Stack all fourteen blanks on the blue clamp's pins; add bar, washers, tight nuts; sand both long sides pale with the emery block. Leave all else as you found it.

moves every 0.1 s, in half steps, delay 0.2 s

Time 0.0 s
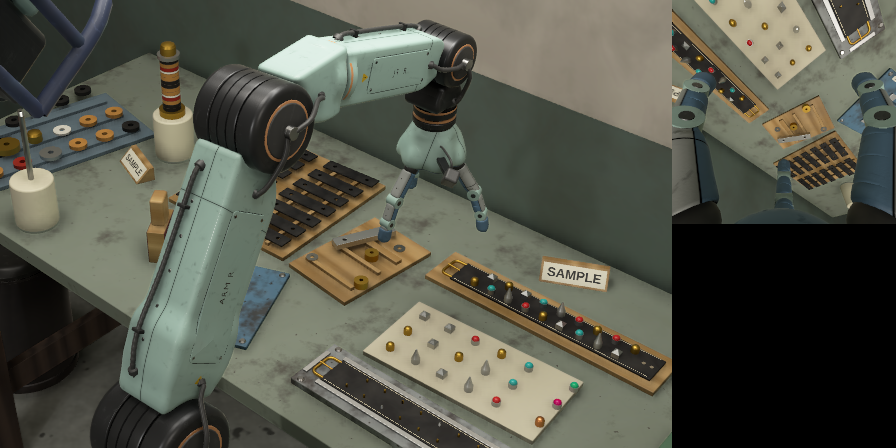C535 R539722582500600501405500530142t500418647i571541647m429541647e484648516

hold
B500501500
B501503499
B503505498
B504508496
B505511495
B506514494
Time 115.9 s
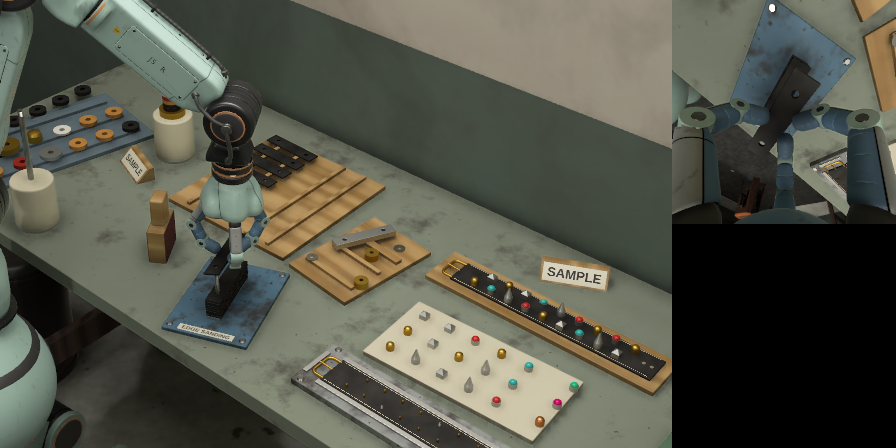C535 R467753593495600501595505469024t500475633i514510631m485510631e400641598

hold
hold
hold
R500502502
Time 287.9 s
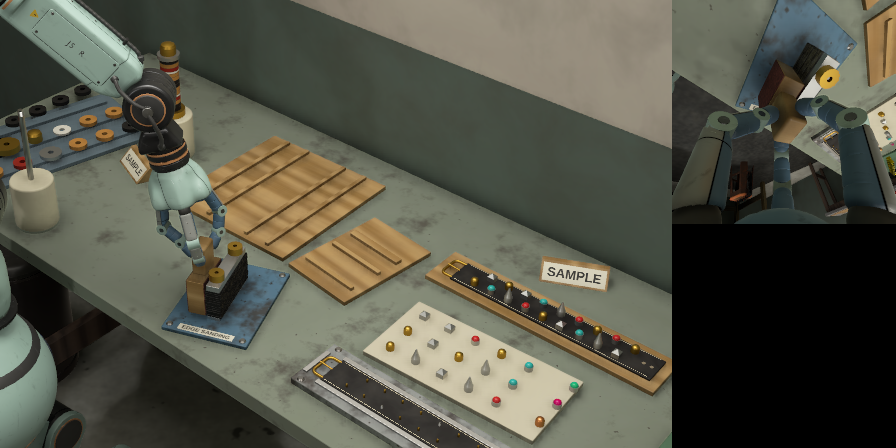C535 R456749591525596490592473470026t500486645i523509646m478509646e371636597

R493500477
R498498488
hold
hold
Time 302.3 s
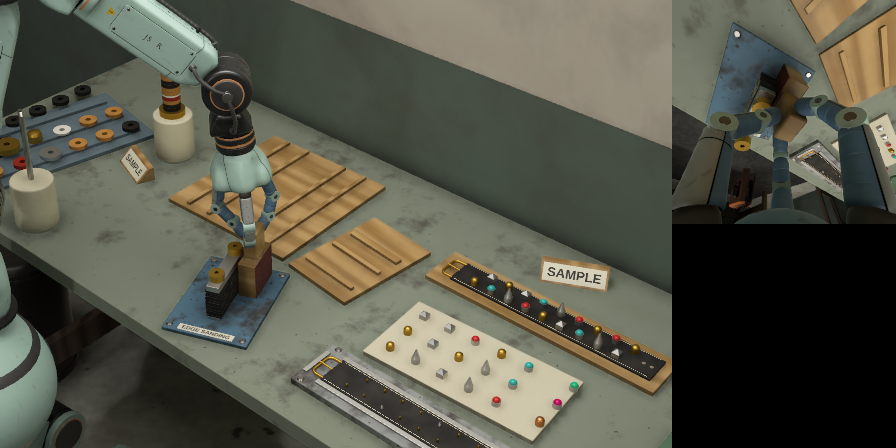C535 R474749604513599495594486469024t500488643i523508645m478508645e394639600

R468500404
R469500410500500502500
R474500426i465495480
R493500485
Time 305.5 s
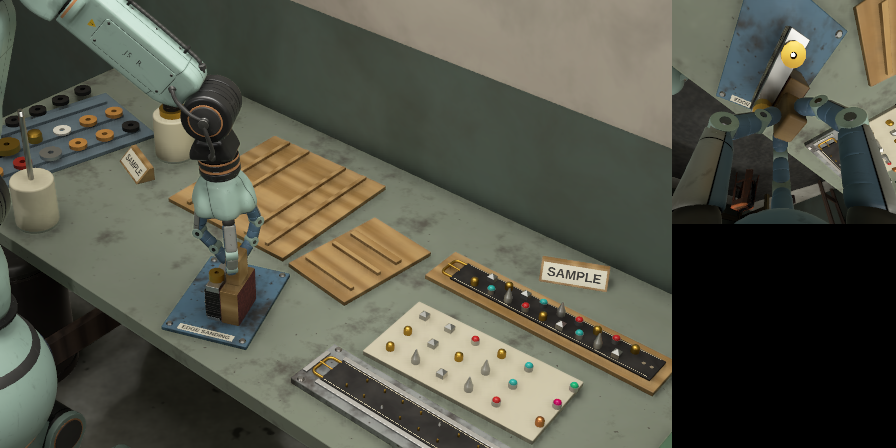C535 R468749586509600497595490469024t500488644i523508645m477508645e391638598

R517500552
R528500586
R530500594m536495480
R529500590
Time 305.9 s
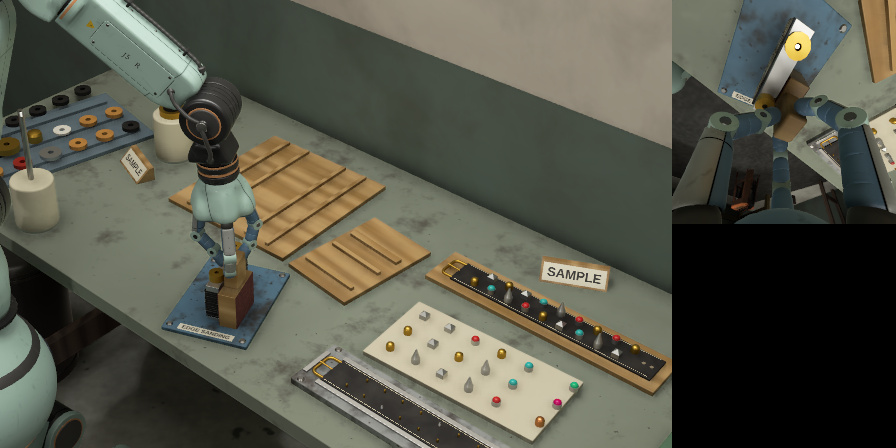C535 R469749587509600497595491469024t500488644i523508645m477508645e391638598

R524500577502500502500
R505498515
R483498448
R470498414
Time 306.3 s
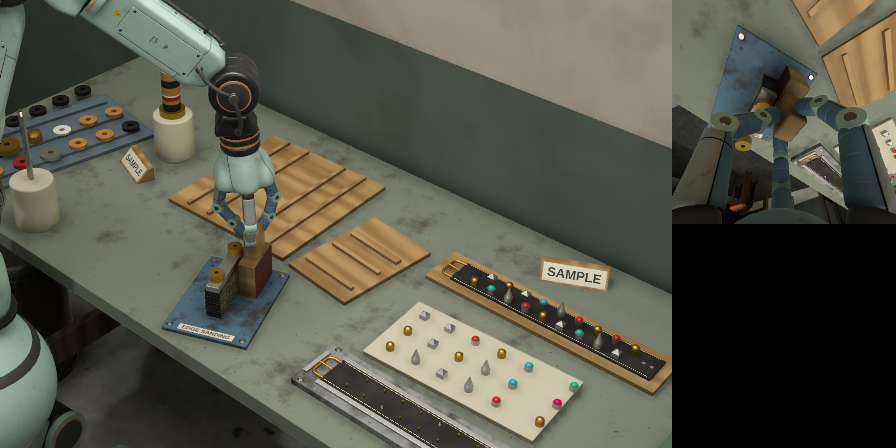C535 R474749604508600497595491469024t500488644i523508645m478508645e396640600

R468500406500500502500
R469500408
R474500424t500501499
R495498487
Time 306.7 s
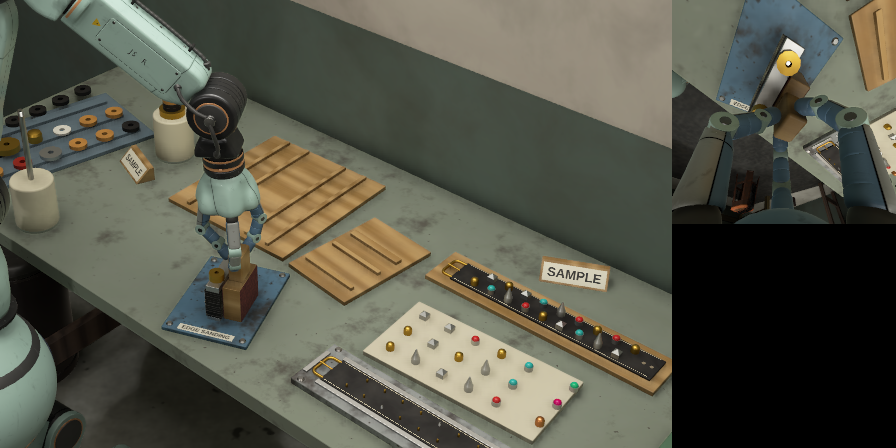C535 R468749586508600498595492469024t500488644i523508645m478508645e393639598

R517498552
R528500586
R532500594500500502500
R529500590
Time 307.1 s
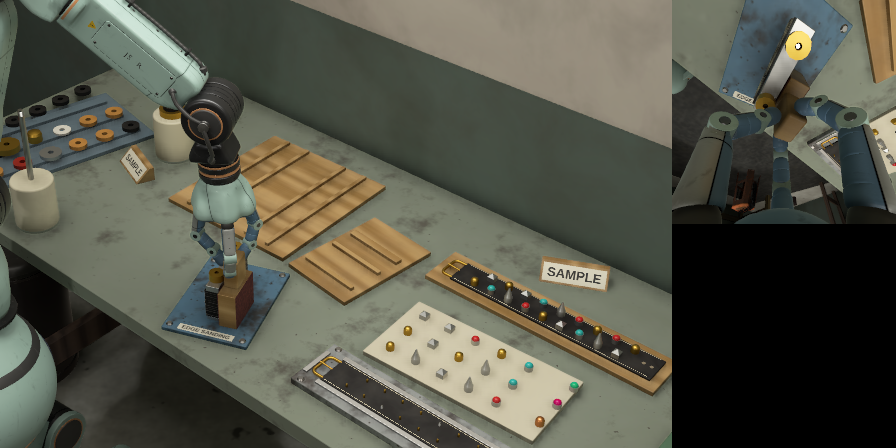C535 R469749587507600497595492469024t500488643i523508645m478508645e392639598

R524500577
R503500514
R483498448502500502500
R472498414
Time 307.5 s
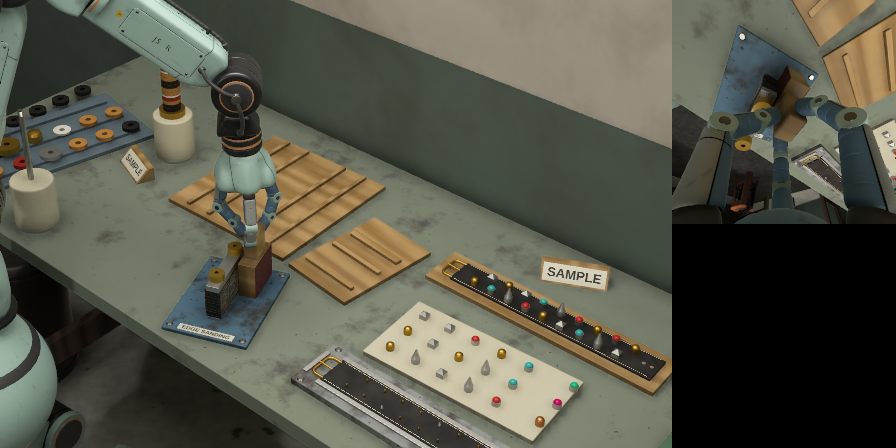C535 R474749604507600497595493469024t500488643i523508645m478508645e397640600

R468500406
R469500408
R474498424
R495500485498500502500
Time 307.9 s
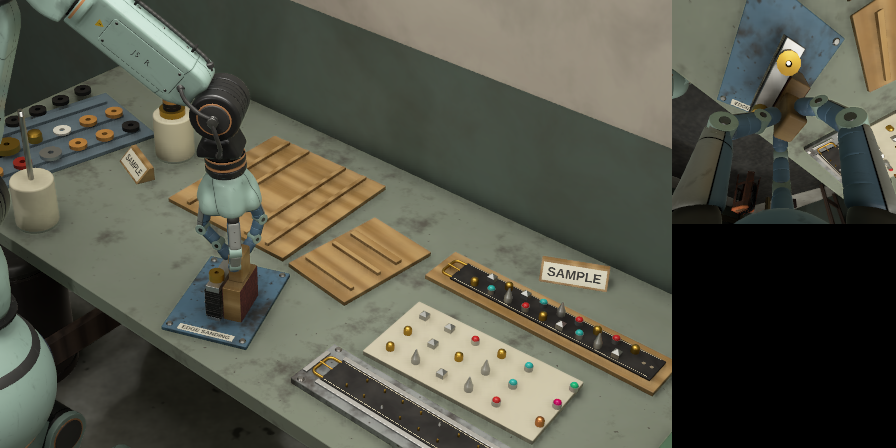C535 R468749586506600498595493469024t500488643i523508645m478508645e393639598

R517500552
R528500588t500500501
R530500594500500502500
R528498588t500501500
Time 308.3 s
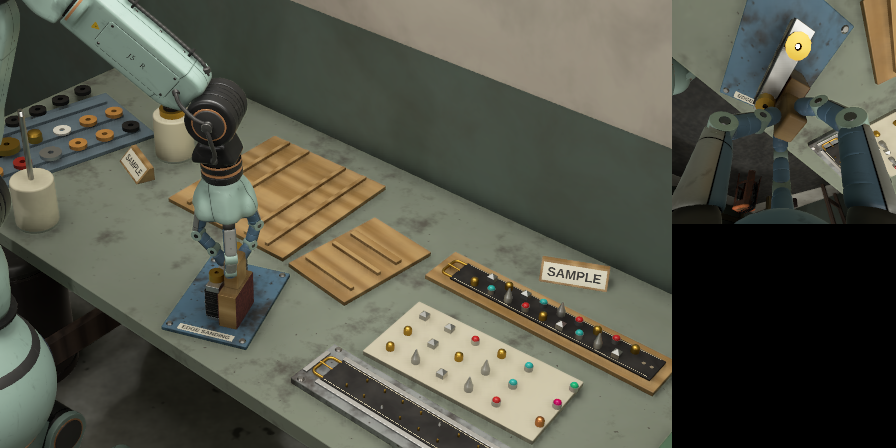C535 R469749587506600497595494469024t500488643i523508645m478508645e393639598

R524498575
R505500515
R483500448
R472498412
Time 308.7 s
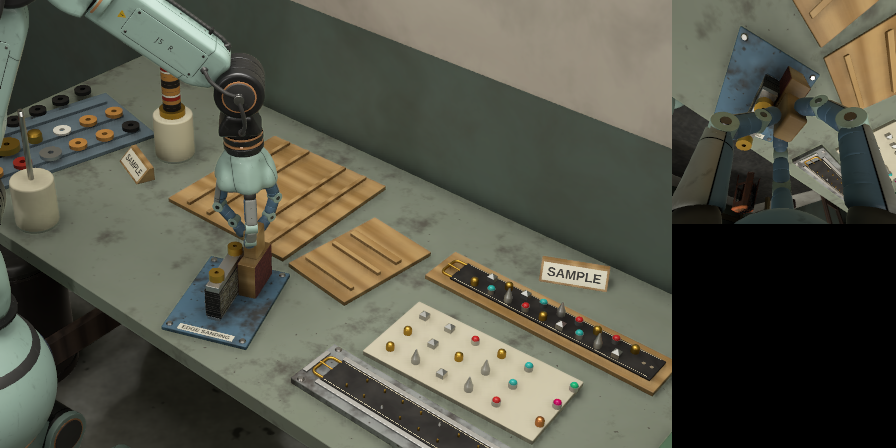C535 R474749604505600497595495469024t500488644i523508645m478508645e398641600

R469498408
R470500412500500502500
R474500424
R495500485
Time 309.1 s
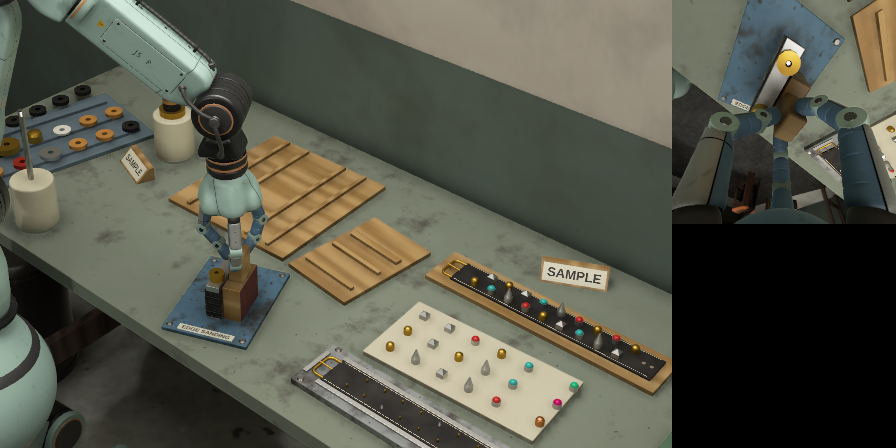C535 R468749586505600499595495469024t500488644i523508645m478508645e394639598

R517500552498500502500
R528500588
R530500594
R529498590
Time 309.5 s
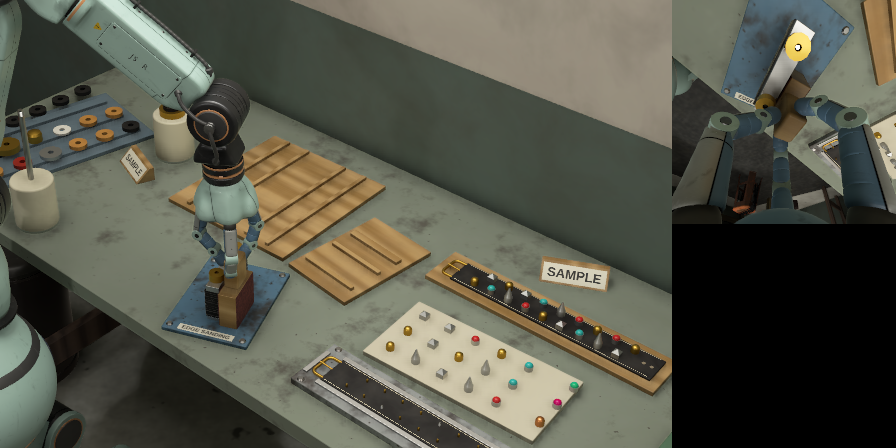C535 R469749587504600498595496469024t500488644i523508645m478508645e394639598

R523500573
R505500513502500502500
R484500450
R470498412
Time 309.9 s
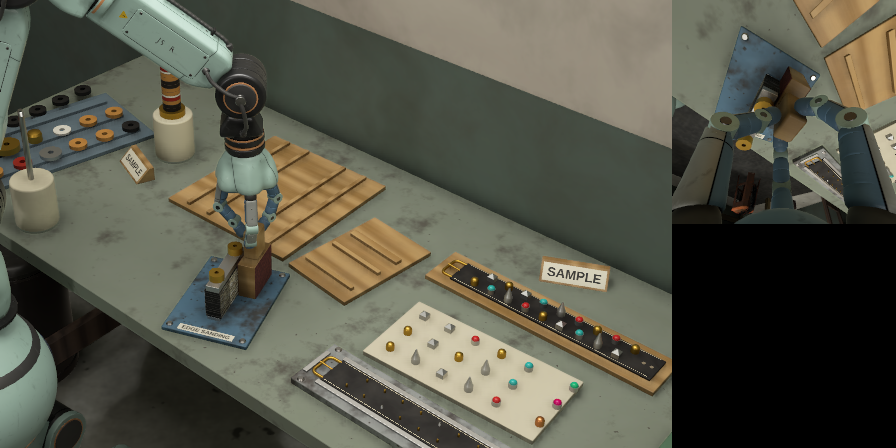C535 R474749604504600498595496469024t500488644i523508645m478508645e398641600

R470498414i465495480
R480500445
R494500481
hold
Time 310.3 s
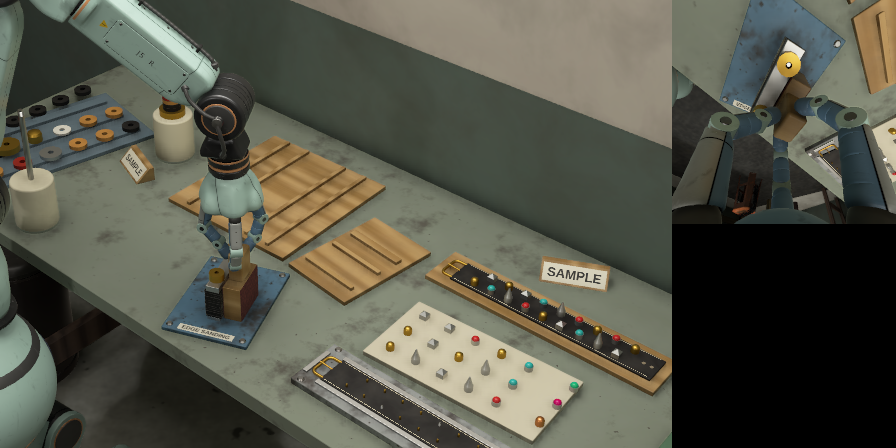C535 R469749587504600499595496469024t500488644i523508645m478508645e395639598

hold
R488498464500500502500
R480498441
R495500485t500501499
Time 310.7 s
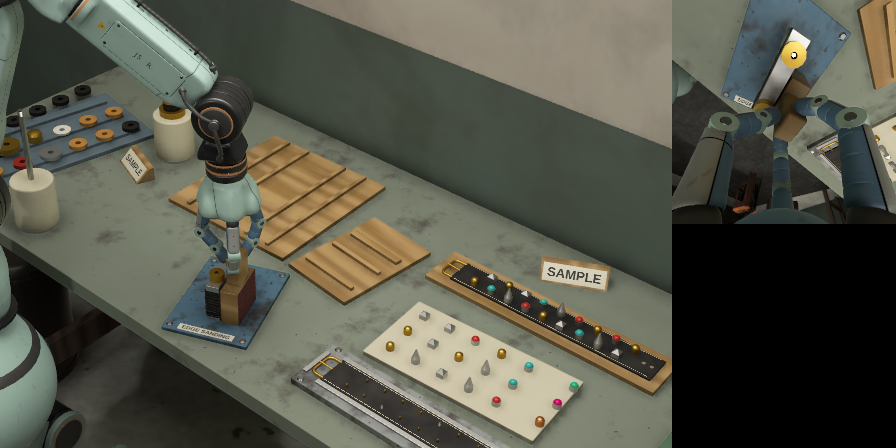C535 R468749586503600499595496469024t500488644i523508645m478508645e395639598

R516500550
R528500588498500502500
R530500594
R529500590
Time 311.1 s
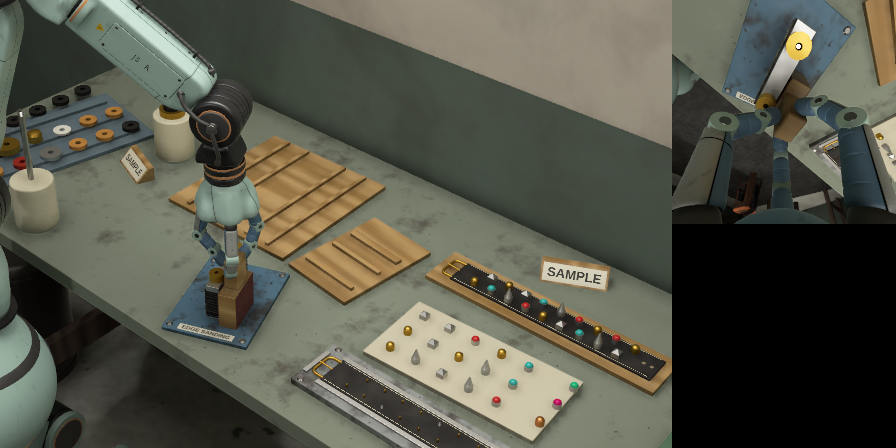C535 R469749587503600499595497469024t500488644i523508645m478508645e395639597

R524498575
R505500513
R484500450502500502500
R470498412
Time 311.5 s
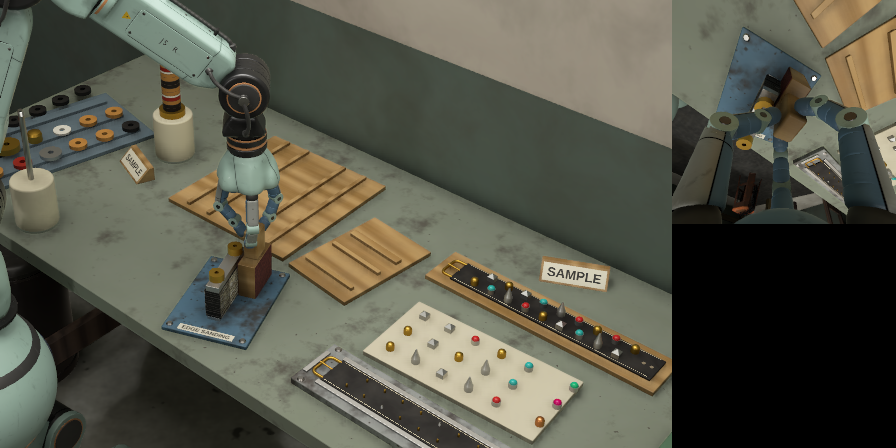C535 R474749604502600498595497469024t500488644i523508645m478508645e399641600

R468498406
R471500410
R474500424
R493500485498500502500
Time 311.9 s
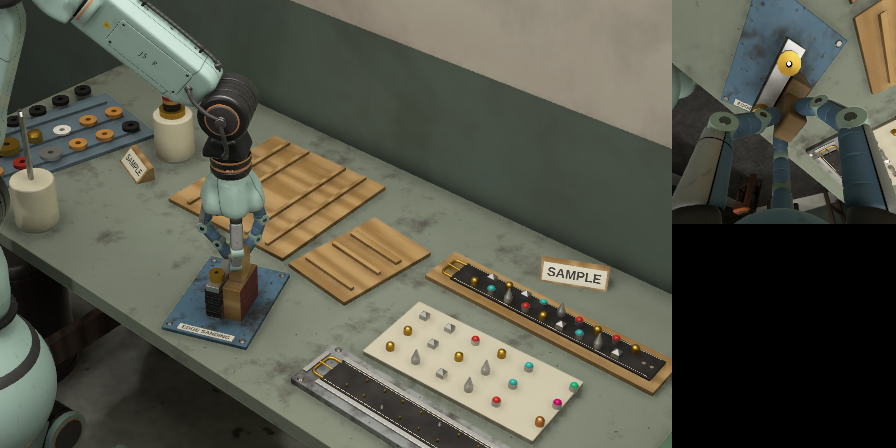C535 R468749586502600499595498469024t500488644i523508645m478508645e396640598

R516498550
R530500588
R530500594500500502500
R528500588
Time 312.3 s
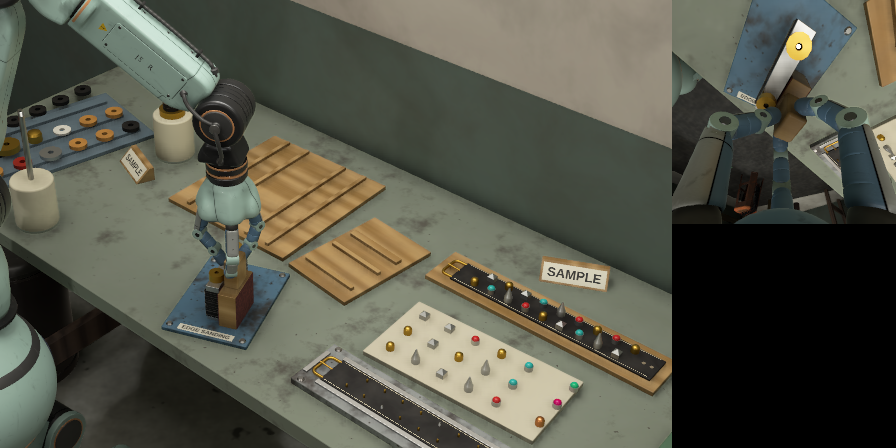C535 R469749587501600499595499469024t500488644i523508645m478508645e396639597

R524500575
R505500515
R484500450
R472498412502500502500
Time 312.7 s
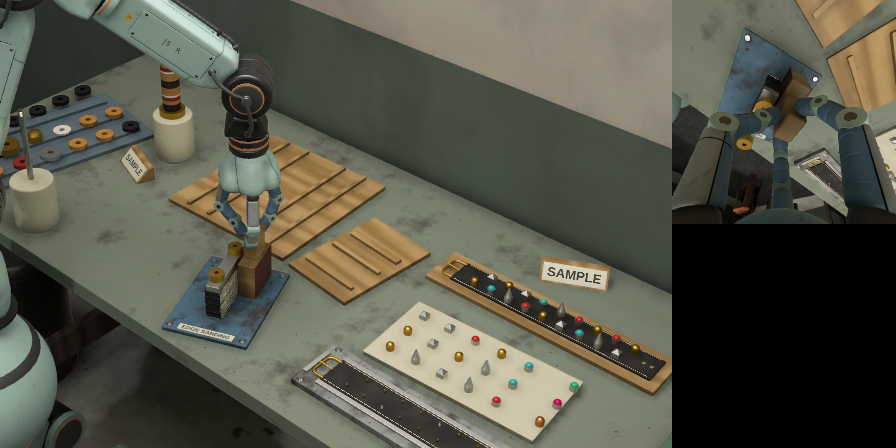C535 R474749603500600498595499469024t500488644i523508645m478508645e400641600

R468498406
R469500410
R474500426
R493500485
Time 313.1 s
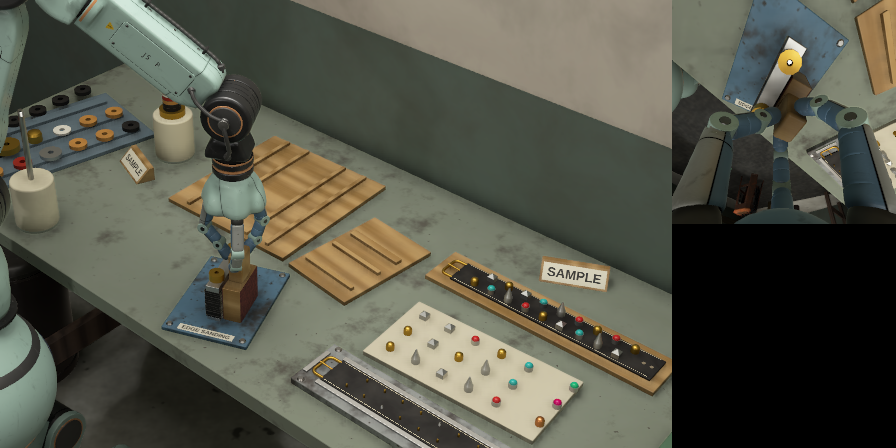C535 R469749586500600500595500469024t500488644i523508645m478508645e397640598

R517500552
R528500586498500502500
R529500590
R524500579
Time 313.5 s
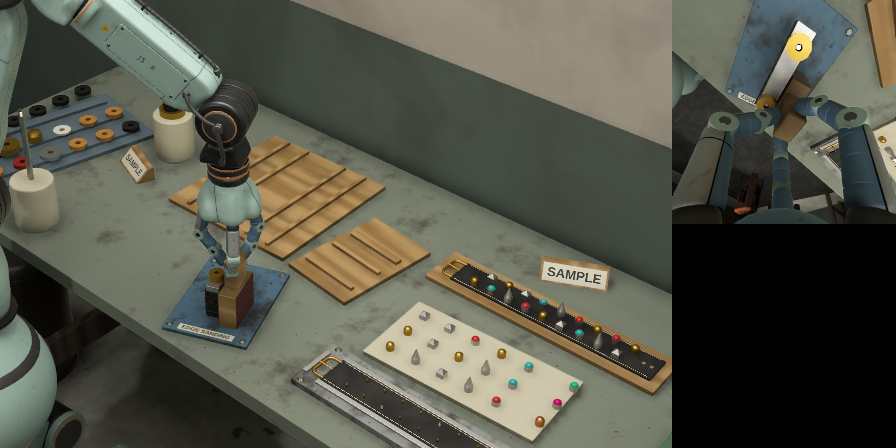C535 R469749587500600499595500469024t500488644i523508645m478508645e396640597

R522496559
R525476534498500490500
R534458515496500480500
R547460500500500492500
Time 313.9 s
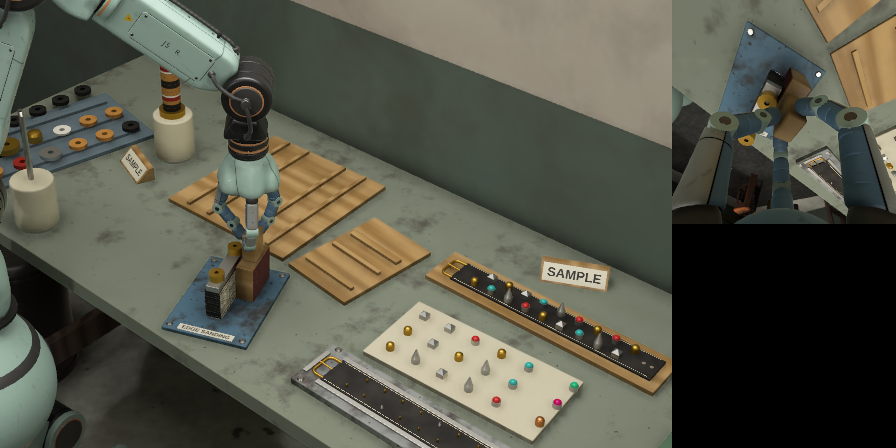C535 R474748602500600498595500469024t500488644i523508645m478508645e400641600

R561474489504500509500
R570488483507500523500
R566494482510500529500
R558498484510500527500
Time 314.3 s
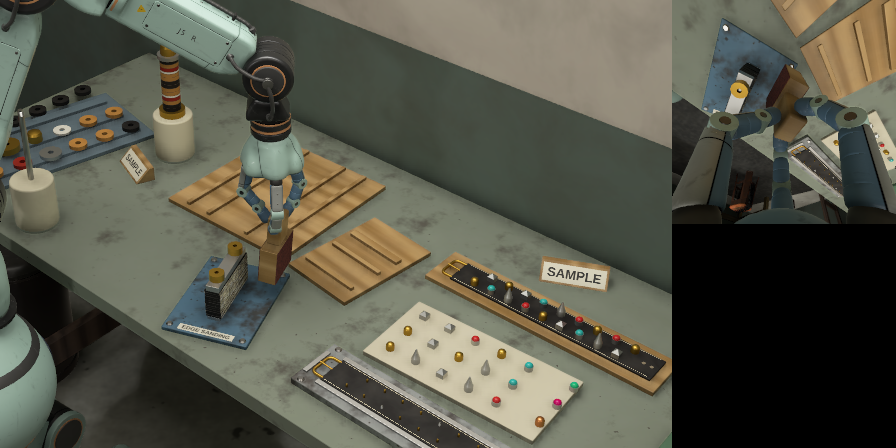C535 R485741602501600499595499469024t500488643i523508645m478508645e403642600

R551500488509500523500
R529500492505500513500
hold
Rt501500500
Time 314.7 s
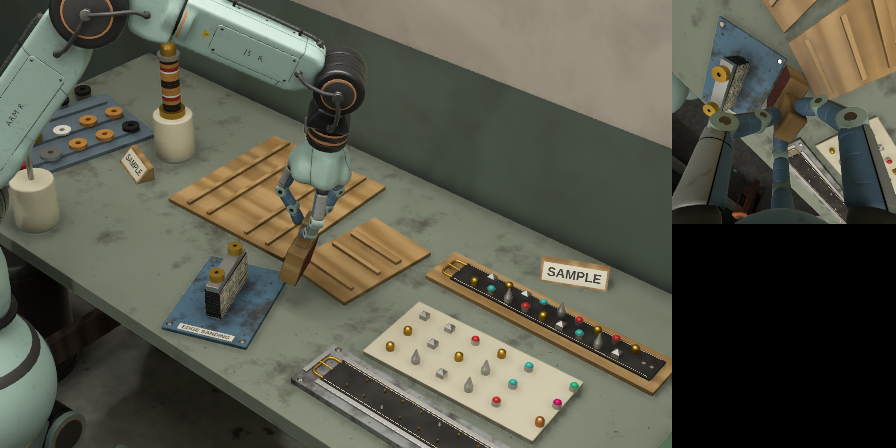C535 R497740599482598505593519469024t500488643i523508645m478508645e424653598

hold
R499498504500500498500
R486484521498498492500
R470470541497496484500
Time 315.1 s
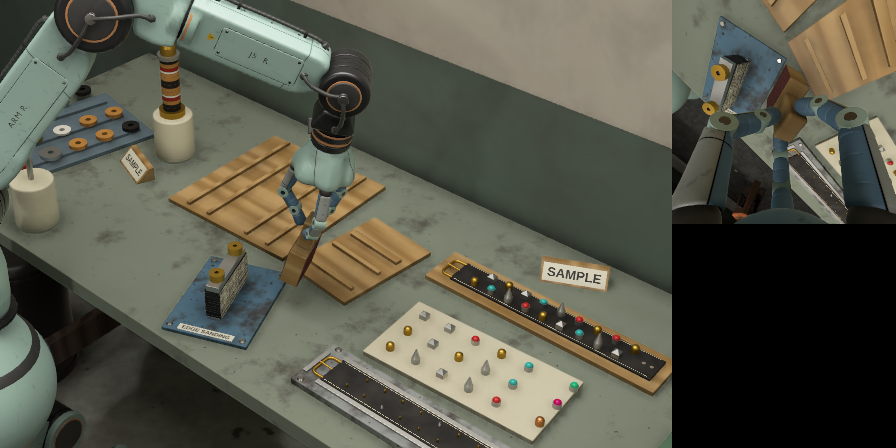C535 R497740599482598505593519469024t500488644i523508645m478508645e426654597

R453464561494494481500
R443468571494494481500
R433472573496494480500
R426478566496492482500
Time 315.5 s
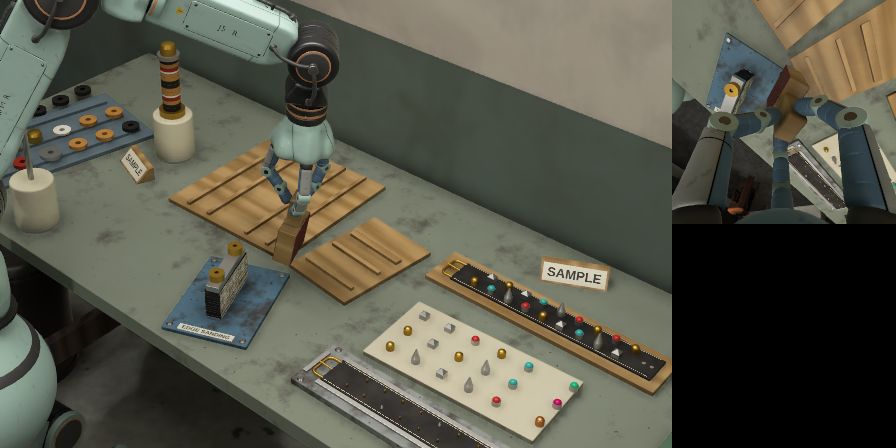C535 R490735609493600502596507472024t500488644i523508645m478508645e415648600

R416484560498492488500
R412492551499492496500
R408500539500492498500
R404506532500494498500
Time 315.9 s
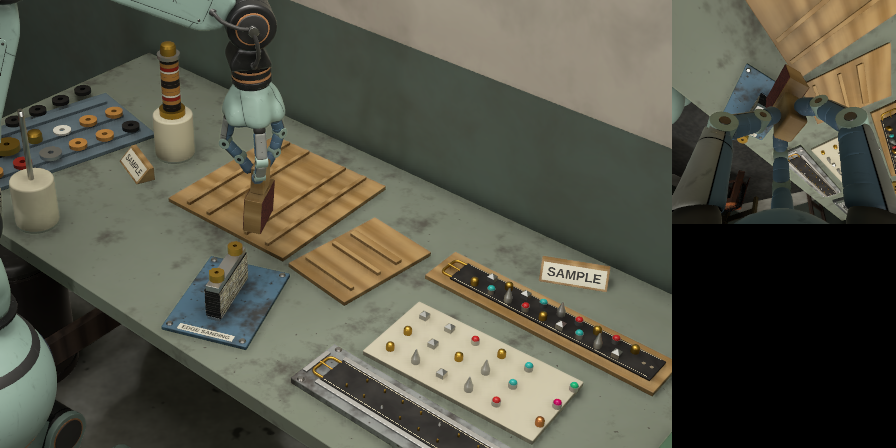C535 R471731624505600499597495478024t500488644i523508645m478508645e390639601

R404514518500494500500
R404526508500492500500
R410538498500492500500
R414548491500492498500
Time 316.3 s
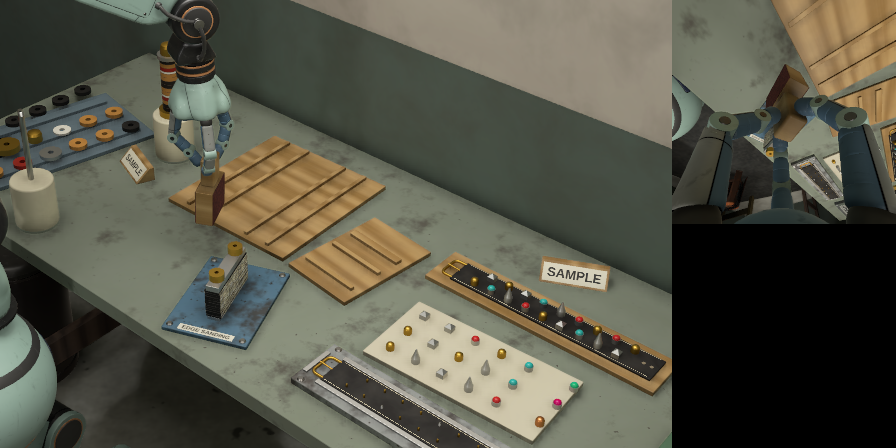C535 R452733628506600499598494482024t500488644i523508645m478508645e378636597

R431554492500494498500
R450556494500494500500
R475546497
R494534499
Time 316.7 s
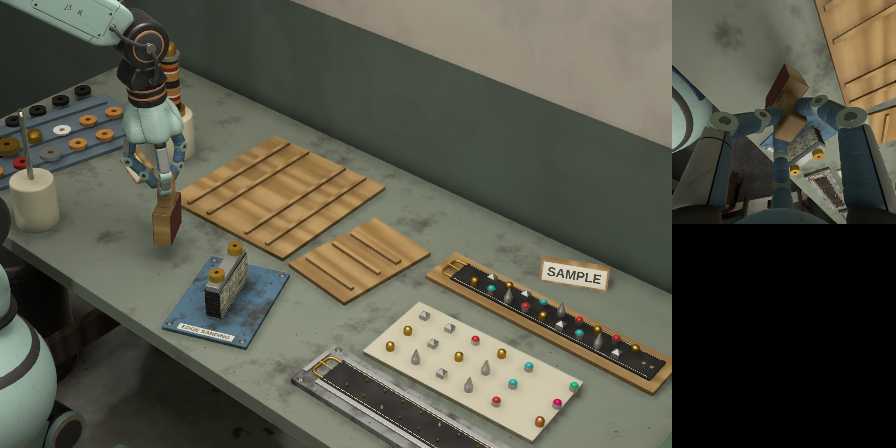C535 R436744627508600499599492488024t500488644i523508645m478508645e368635590

R500524500
R500516500i472493486m528492485
R502508500i490498497m510498497
Rt500499500i501501500m499501500
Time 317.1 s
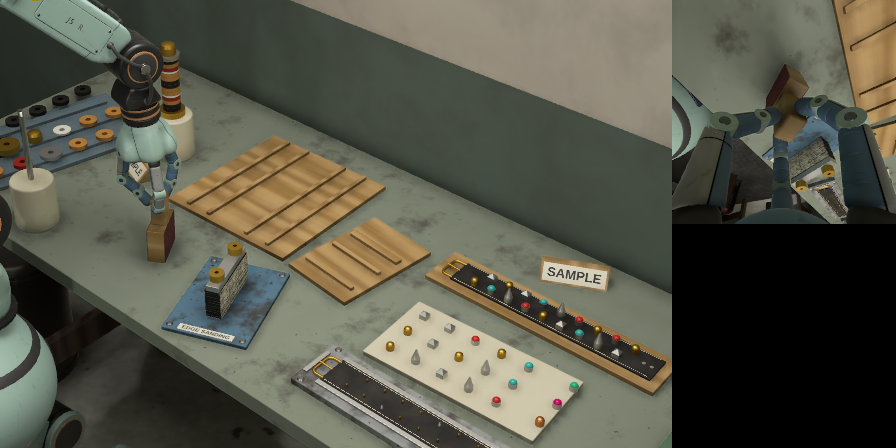C535 R434751626508600499599492489024t500488644i523508645m478508645e371635591

R504504501t500497500i502503501m498503501
Rt500495500i504504500m497504500
Rt500480502i512511501m489511501
Rt500481502i511512501m487513500
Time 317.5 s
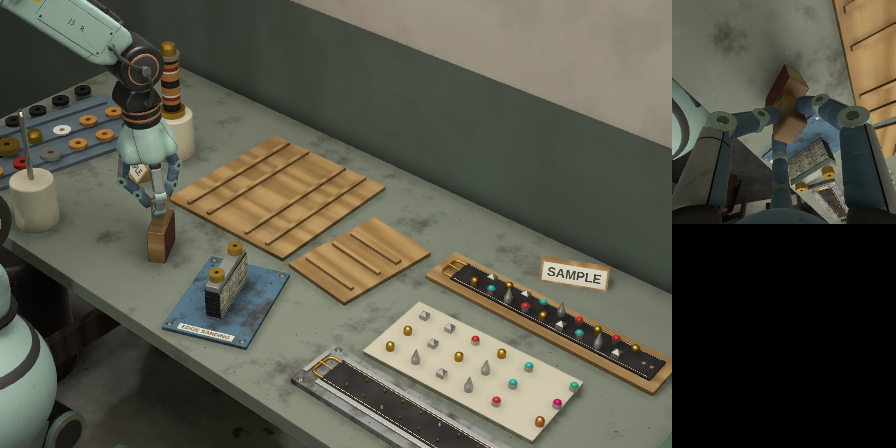C535 R434752626508600499599492489029t500485644i525508645m475508646e372635592

Rt500485502i505507501m493509501
Ri499502500m500502500
Rt500497500
Rt500498500i498500500m503499500
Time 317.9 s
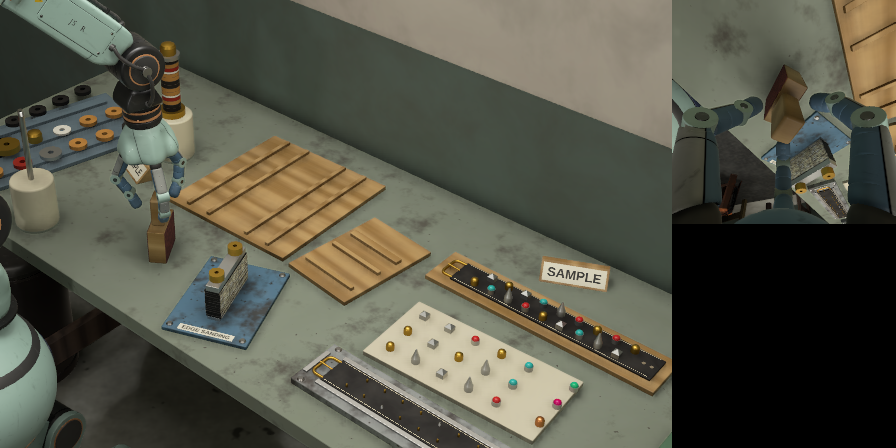C535 R434752626508600499599492489060t500465646i534519646m465520646e372635592

Rt500497500i501501500m501500500
R500484500m499501500
R500460500
R502436502500500502500t500497500i503502500m497502500
R509418506501500506500
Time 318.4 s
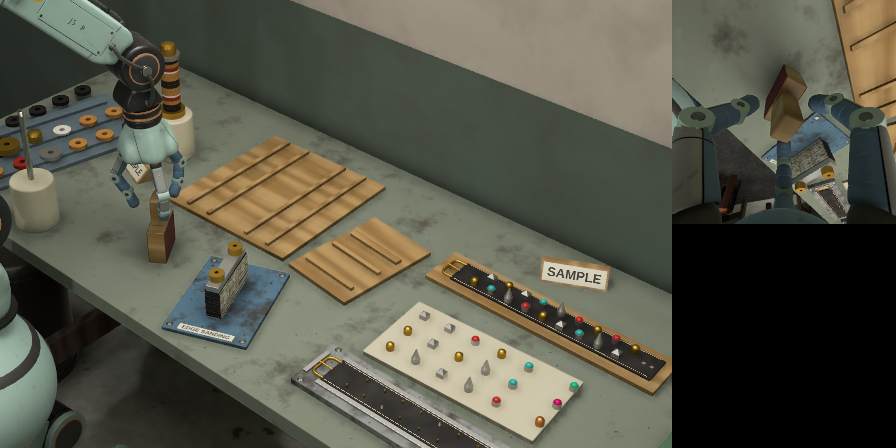C535 R434750626508600499599492489061t500462646i533519646m467519646e370635590

R517418511500500508500
R519434514500500510500
R515458511500500508500
R507484505
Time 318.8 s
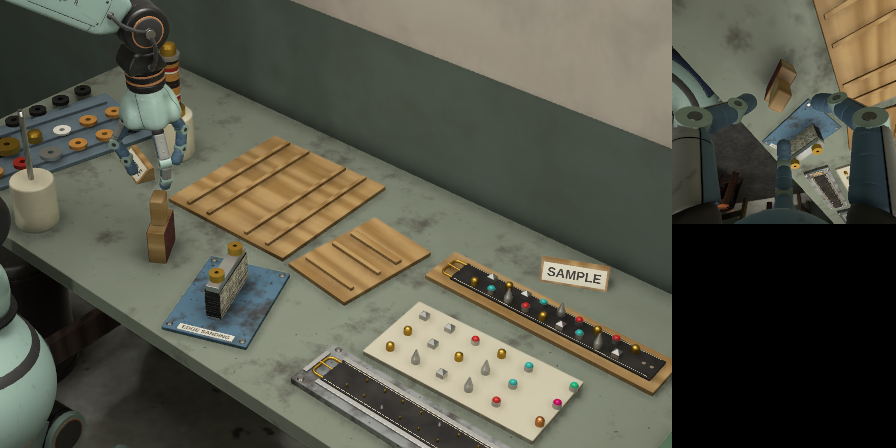C535 R436735628504600499599495489066t500459646i535520646m465520646e366635588

hold
hold
hold
hold
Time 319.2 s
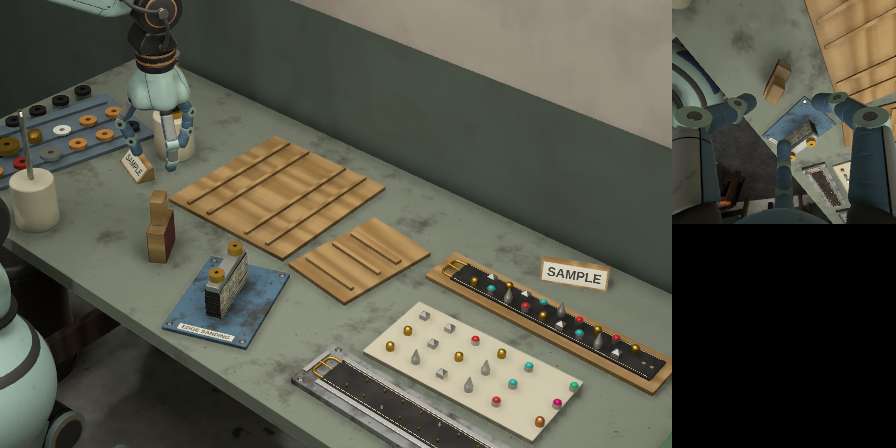C535 R438729629501600499599499489066t500459646i536521646m464520646e367635590

hold
hold
hold
hold
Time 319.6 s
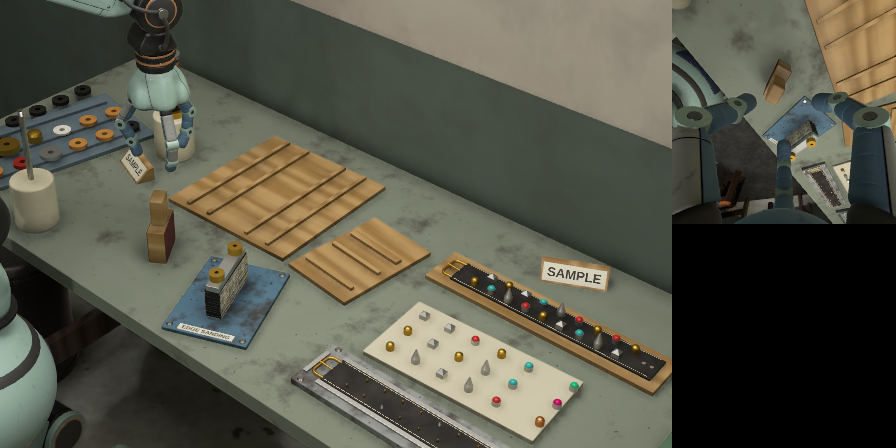C535 R438729629501600499599499489066t500459646i536521646m464520646e367635590

hold
hold
hold
hold
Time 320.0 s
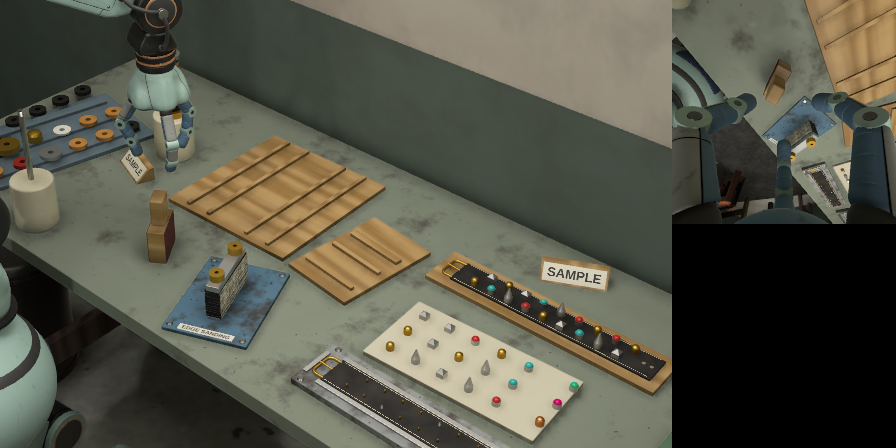C535 R438729629501600499599499489066t500459646i536521646m464520646e367635590

done
